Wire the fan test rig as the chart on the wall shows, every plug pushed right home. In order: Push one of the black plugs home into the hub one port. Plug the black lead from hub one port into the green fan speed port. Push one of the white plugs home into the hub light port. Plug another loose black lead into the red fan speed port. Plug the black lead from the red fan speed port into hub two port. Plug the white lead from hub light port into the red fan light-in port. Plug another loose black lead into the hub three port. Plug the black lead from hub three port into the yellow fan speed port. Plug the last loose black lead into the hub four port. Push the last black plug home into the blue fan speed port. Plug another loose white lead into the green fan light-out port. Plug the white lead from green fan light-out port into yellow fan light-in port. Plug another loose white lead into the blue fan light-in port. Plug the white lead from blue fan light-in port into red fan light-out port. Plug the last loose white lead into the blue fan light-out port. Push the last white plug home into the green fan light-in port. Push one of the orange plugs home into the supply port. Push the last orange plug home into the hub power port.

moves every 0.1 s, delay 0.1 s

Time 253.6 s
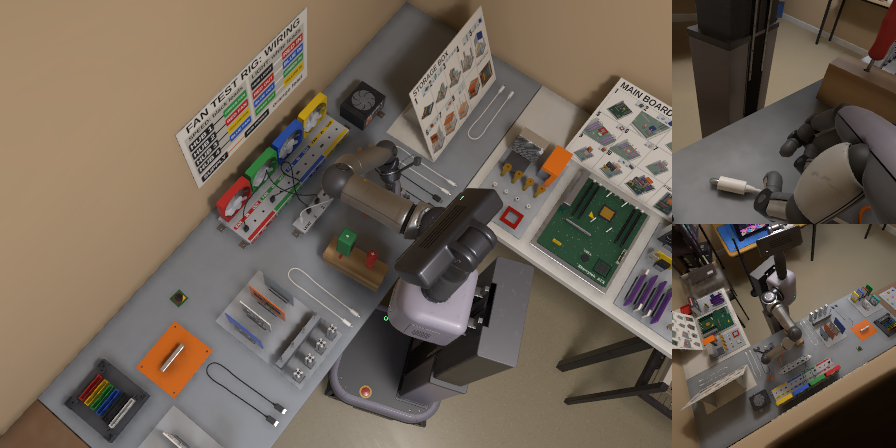C569 R573900422556581483472500404009t514525591i515555592m505537562r492534556e516822407

R503504497500488500500
R504505496500484500500
R507509496500483500500
R511514497500485500500
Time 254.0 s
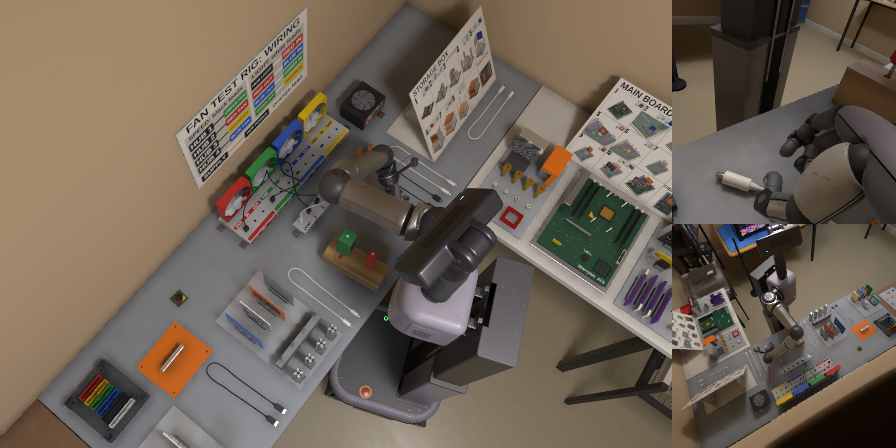C569 R574901422558581491485500401009t514525591i515555592m505537562r492534556e514823404

R514519498500490500500
R516522499
R514522500
R511519500
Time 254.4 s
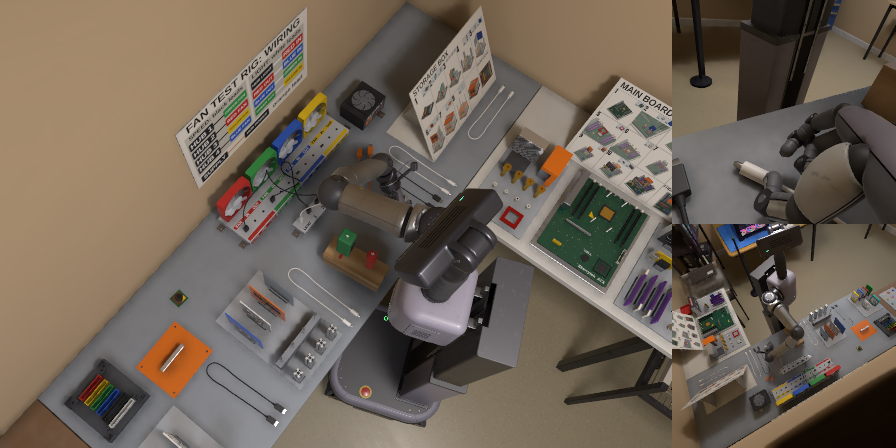C569 R578908421559581497497499400009t514525591i515555592m505537562r492534556e514828401

R508514499
R505509499
R503505499
R501502499
